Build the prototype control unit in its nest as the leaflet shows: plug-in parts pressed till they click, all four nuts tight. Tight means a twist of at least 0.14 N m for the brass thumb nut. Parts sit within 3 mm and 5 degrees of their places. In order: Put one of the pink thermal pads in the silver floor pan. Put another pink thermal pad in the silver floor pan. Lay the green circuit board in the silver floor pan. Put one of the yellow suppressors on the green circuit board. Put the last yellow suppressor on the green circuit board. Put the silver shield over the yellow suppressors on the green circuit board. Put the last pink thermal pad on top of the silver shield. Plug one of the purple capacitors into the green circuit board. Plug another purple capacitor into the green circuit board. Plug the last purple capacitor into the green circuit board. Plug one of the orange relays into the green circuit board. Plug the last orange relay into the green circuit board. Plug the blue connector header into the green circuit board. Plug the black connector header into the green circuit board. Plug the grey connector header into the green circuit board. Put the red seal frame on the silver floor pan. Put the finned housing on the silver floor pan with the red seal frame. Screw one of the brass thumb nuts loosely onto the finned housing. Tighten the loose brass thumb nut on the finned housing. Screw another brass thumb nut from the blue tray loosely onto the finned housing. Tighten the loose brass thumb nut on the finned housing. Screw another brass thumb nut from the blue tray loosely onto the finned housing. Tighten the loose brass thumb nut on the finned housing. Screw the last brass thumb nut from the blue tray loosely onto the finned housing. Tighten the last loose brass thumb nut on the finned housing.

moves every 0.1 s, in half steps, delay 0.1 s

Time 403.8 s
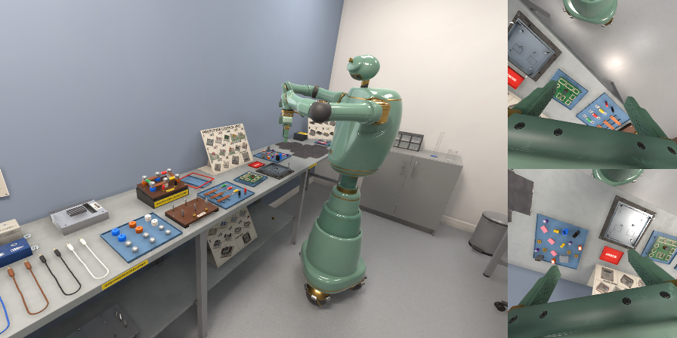C521 R561570681500600500492500400110e621520720 L551580571500600500492500400110e574530503

hold
hold
R503500514500496500460 L502490500
R501500530500492500460 L500482498
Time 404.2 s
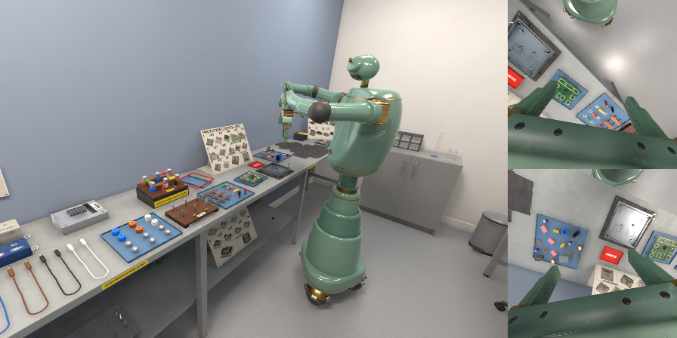C521 R561570681500600500492500400110e622521721 L551580571500600500492500400110e574529503

R503502558500486500460 L501474496
R504504587500480500460 L502470487
R503506607500476500467 L499478460
R503506617502472500500 L497488429
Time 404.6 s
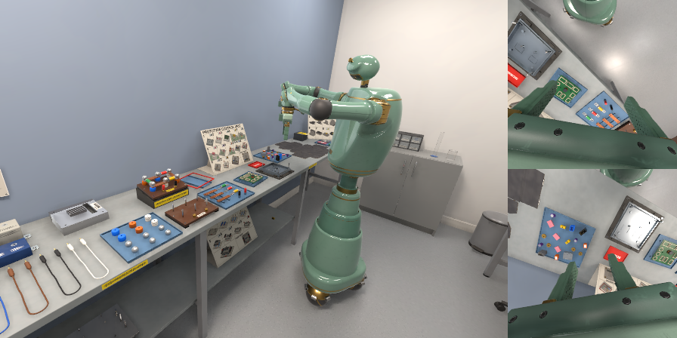C521 R562571695500600499504499400032e629524724 L551574569500600500491500400110e575526500

R503504617502470502500 L495496397
R503504617502472502500 L495498375e554514409
R504504611502474502500 L496500365
R504506599502476500500 L494500367
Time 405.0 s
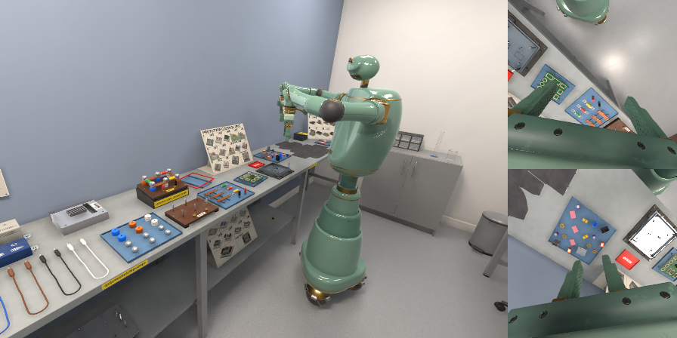C521 R562573721500600500525500403032e634526726 L550573546500600500492500400110e586528481

R501504571502482500500 L495500375
R500502543502490502500 L496500387500498500500
R500498520502496502500 L496500413
R501498506 L498500445498500500500
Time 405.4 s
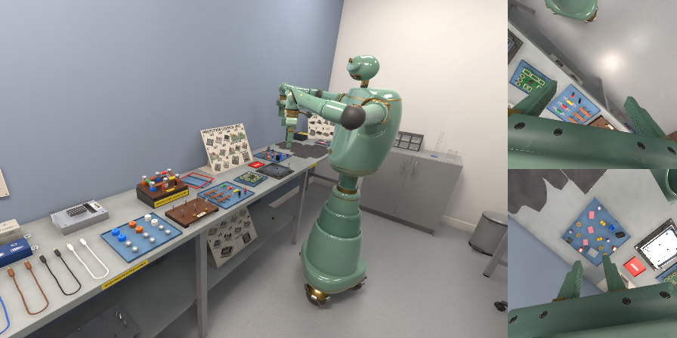C521 R563574734500600500536500407032e634527726 L548574521500600501492501400110e599529469

L500500476
hold
hold
hold
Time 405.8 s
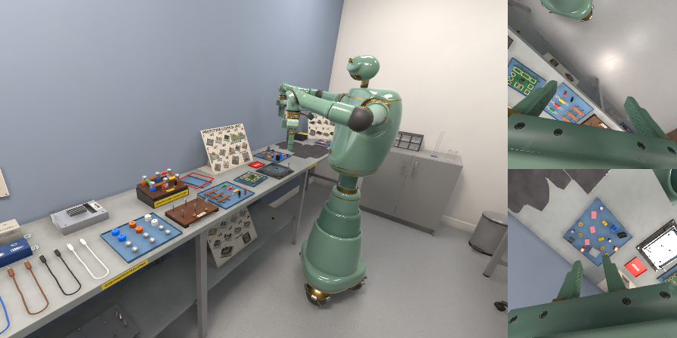C521 R563573734500600500536500407032e634527726 L548574516500600500492500400110e601529468

hold
hold
R500502500 L500502500
R500510500e498510500 L500510500e498510500
R500520500e498526500 L500520500e498520498
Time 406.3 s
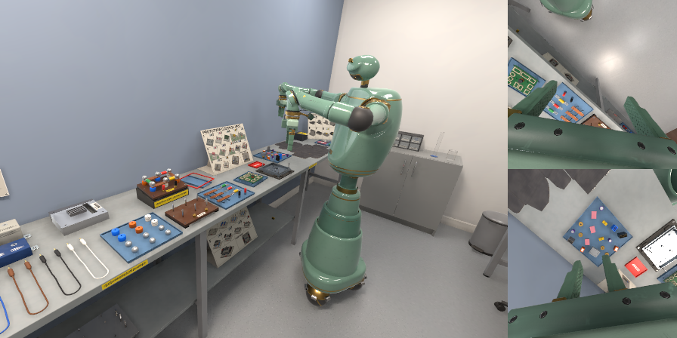C521 R563574734500600500536501407032e634528726 L548575516500600500492500400110e600530468

R500530500e498540502 L500530500e498528498
R500540500e498548502 L500538500e496536499
R500548500e498550502 L500548500e497542496
R502552500e498552502 L500554500e497546496
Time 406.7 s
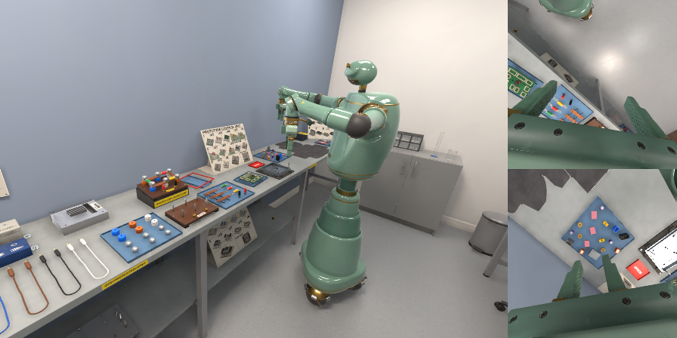C521 R563583734500600500536500407032e634537727 L548583516500600500492500400110e600538467

R502544500e498544502 L500546500e497540496
R500536500e498538502 L500534498e497534496
R500536500e496540503 L502534500e495536497
R500540500500500498500e496546503 L502540500e495542497
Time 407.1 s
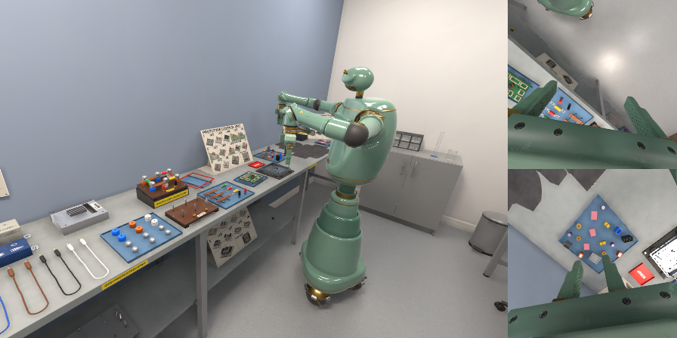C521 R563592734500600501536501407032e634547727 L548592516500600500492500400110e599546466

R500546500e496550503 L500546500e495546497
R500544500e499548504 L500544500500500498500e495544497
R502542500e501546504 L500542500e493542497
R502542500e501548504 L500542500e495544497
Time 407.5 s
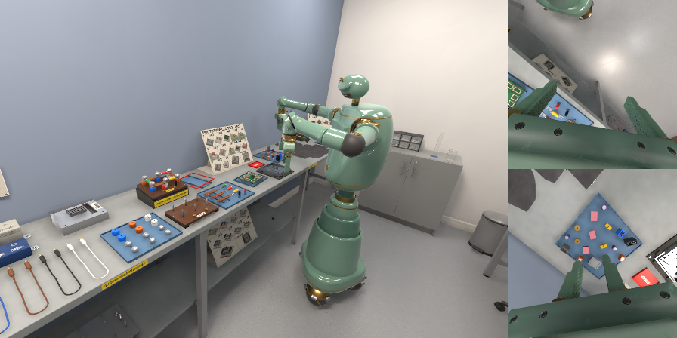C521 R563602734501600500536500407032e633557728 L548602516501600500492500400110e598556466

R500540500e501544504 L500540500e497540494
R500540500e501542504 L502540500e497540494
R502544500e501546504 L502546500e497546494
R500540500e501544504 L500540500e497544494
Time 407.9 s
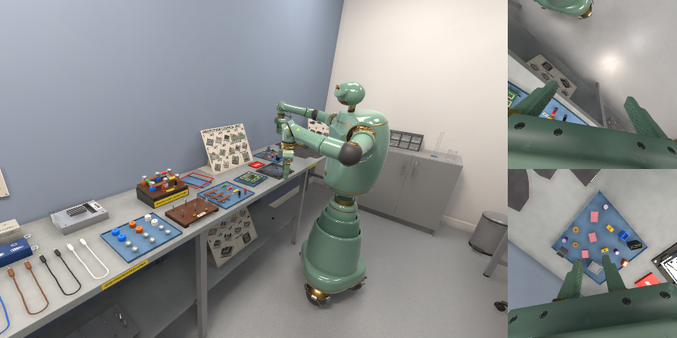C521 R563611734501600500536500407032e633567729 L548611516501600500492500400110e597565465

R500540500e501542504 L500538500e495542495
R502540500e501546504 L502540500e495544495
R502544500e501548504 L502544500e495546495
R502542500e501546504 L500542500e497546494
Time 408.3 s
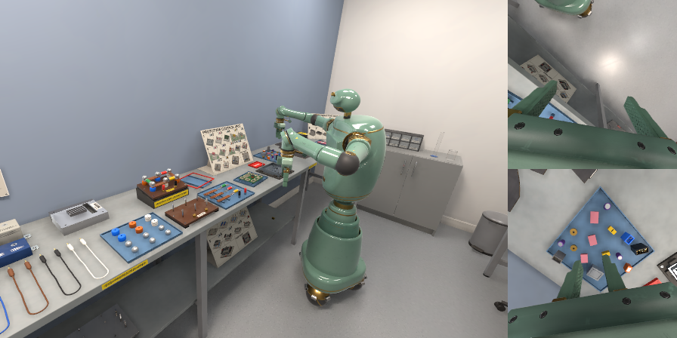C521 R563620734501600500536500407032e633576729 L548620516501600500492500400110e596574464

R502538500e503540504 L500538500e497542494
R502532500e503536504 L502532500e497538494
R502524500498500502500e501536504 L502524500500500502500e497536494
R502514500e500528502 L502514500e497526496
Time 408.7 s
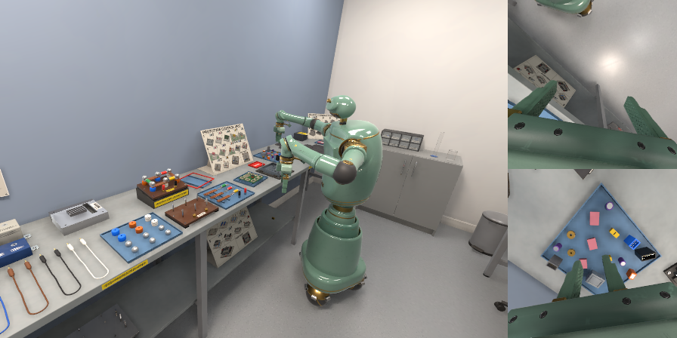C521 R563627734500600500536500407032e634585730 L548627516500600500492500400110e595583463

hold
hold
hold
hold
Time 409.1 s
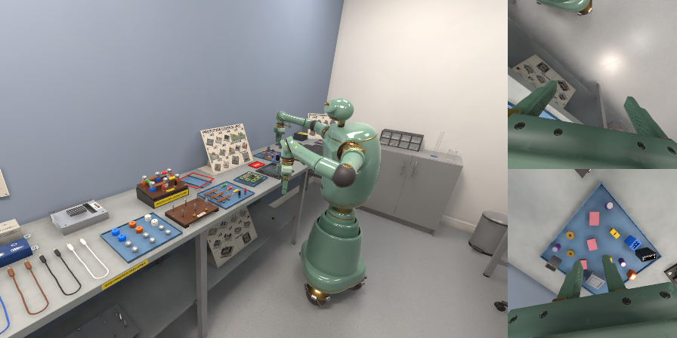C521 R563628734500600500536500407032e634586730 L548628516500600500492500400110e595584463

hold
R500506500
R500512500500498500500
R498522500
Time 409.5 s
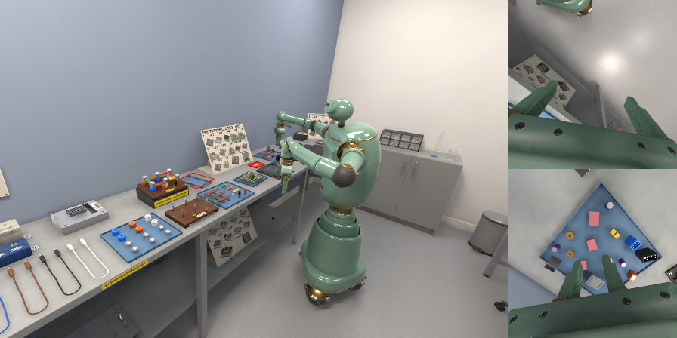C521 R563629734500600500537500407032e634586730 L548628516500600500492500400110e595584463

R496532501502498500500
R498546500
R498554500
R500560500
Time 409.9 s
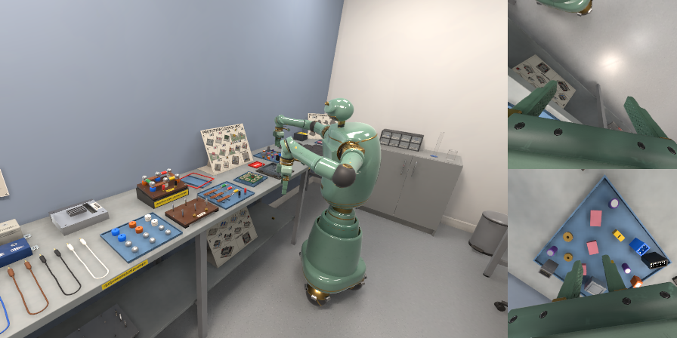C521 R562638735500600501538501407032e634588730 L548628516500600500492500400110e595584463

R500558500
R500548500
R502538500
R502524500
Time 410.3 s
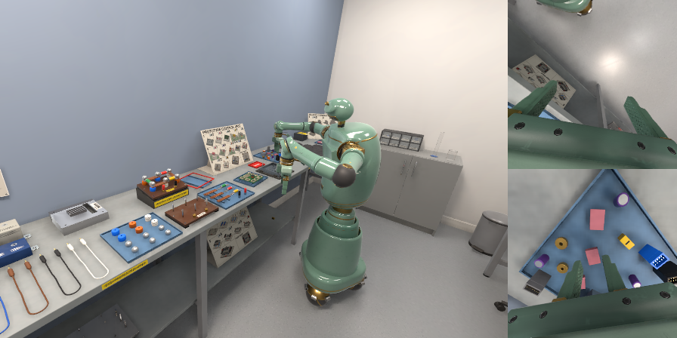C521 R562649734500600501538501407032e634589730 L548628516500600500492500400110e595584463

R502510500
hold
R500500500
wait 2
R500504498
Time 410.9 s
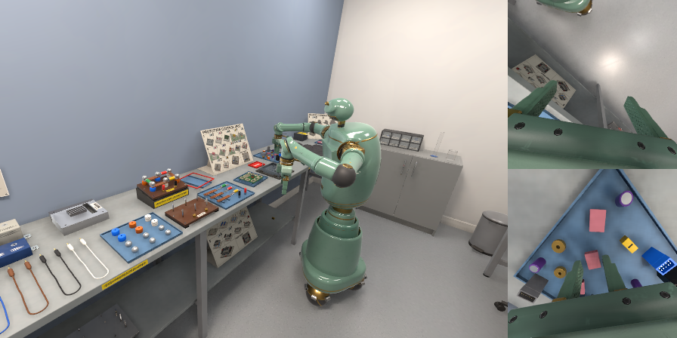C521 R562651735500600501538501407032e634590730 L548628516500600500492500400110e595584463

R500508498498498500500
R500512498
R502512500
R502510500
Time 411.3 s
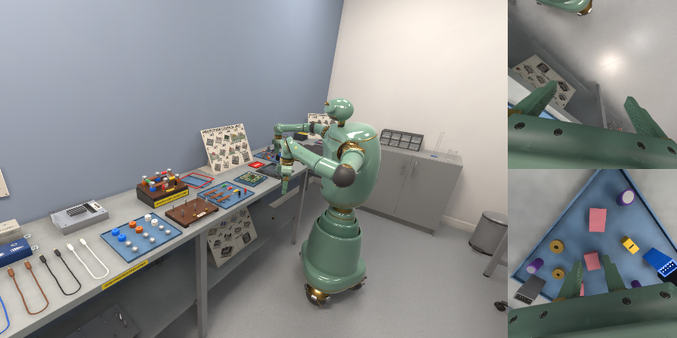C521 R562653734500600500538500408032e633590730 L548628516500600500492500400110e595584463

hold
hold
R500500500500500500468
hold
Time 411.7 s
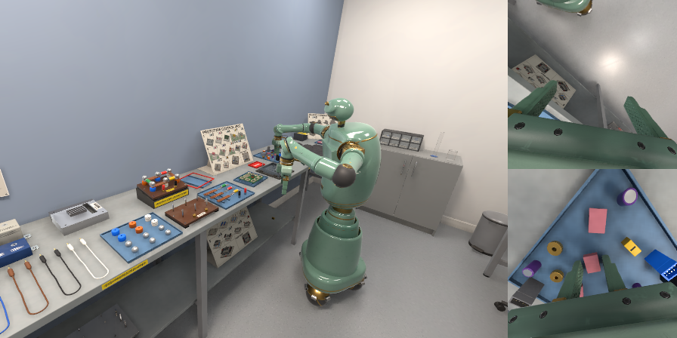C521 R562654734500600500538500408031e633590730 L548628516500600500492500400110e595584463

hold
hold
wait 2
R502482500
R502460500
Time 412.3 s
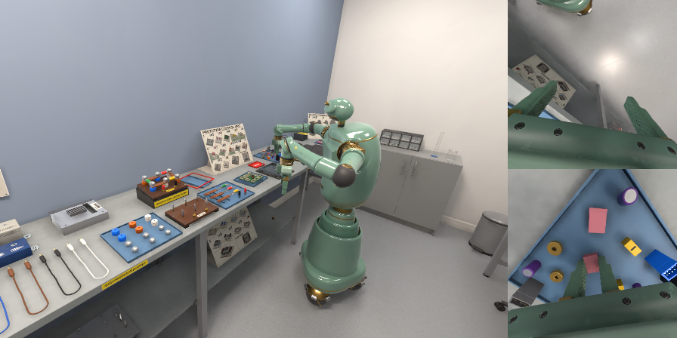C521 R562653734500600500538500408021e634590730 L548628516500600500492500400110e595584463

R502432498
R500416488
R496428466500496500500
R489454441500490500500
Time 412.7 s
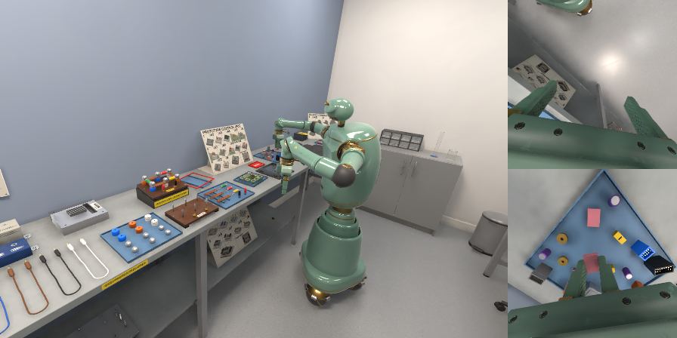C521 R561638731499600500539500408021e634588730 L548628516500600500492500400110e595584463

R482478410500486500500
R478492388500484498500
R478500378500482498500
R477500374500480500500
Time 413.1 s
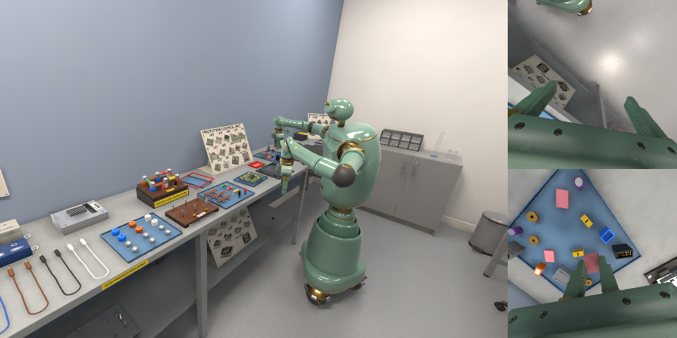C521 R557635709500600501550501413021e625591729 L548628516500600500492500400110e595584463

R477500374498480500500
R477498372498480500500
R477498374500480500500
R477498374500480500500
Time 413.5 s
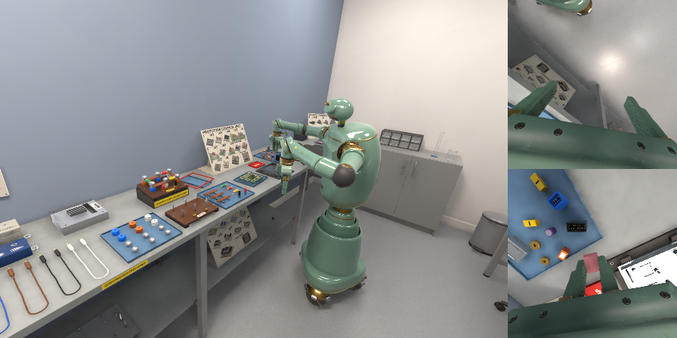C521 R551635682500600501562501421021e609595723 L548628516500600500492500400110e595584463

R477500374498482500500
R477500374498482500500
R477498376500482500500
R478500382500482500500
